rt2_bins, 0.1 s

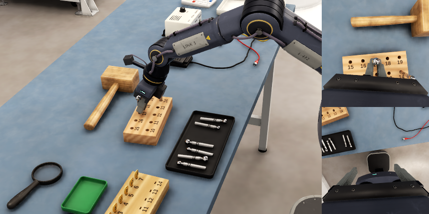R 375 39 291, 0 0 -100, 0 -100 0, 110. L 670 302 59, 38 1 -93, 2 -100 0, 9. Camera 60 1336 872, 38 -73 -56, -90 -44 -5

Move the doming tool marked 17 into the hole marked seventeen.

0 128 128 128 128 128 128 0 128 128 128 128 128 128 204
